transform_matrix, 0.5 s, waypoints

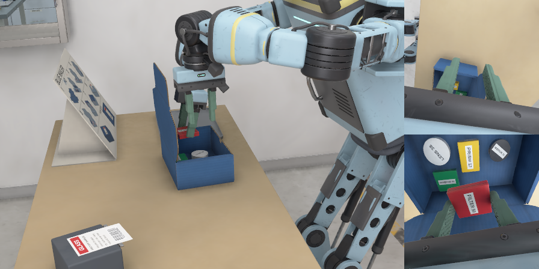R 504 -4 923, 23 3 -97, -13 99 0, 57. L 514 231 1039, -1 1 -100, 100 0 -1, 39. Base. Camera 809 1463 1487, -22 -91 -36, -97 25 -5
right matrix: -0.964 -0.128 0.234 0.504 -0.126 0.992 0.026 -0.004 -0.236 -0.004 -0.972 0.923; gripper: 0.057
left matrix: 0.000 1.000 -0.010 0.514 1.000 0.000 0.005 0.231 0.005 -0.010 -1.000 1.039; gripper: 0.039
base: 0.000 0.000 0.000

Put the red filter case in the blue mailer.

right matrix: -0.968 0.005 0.251 0.521 0.004 1.000 -0.004 0.054 -0.251 -0.003 -0.968 0.868; gripper: 0.052
left matrix: 0.000 1.000 -0.010 0.514 1.000 0.000 0.005 0.231 0.005 -0.010 -1.000 1.038
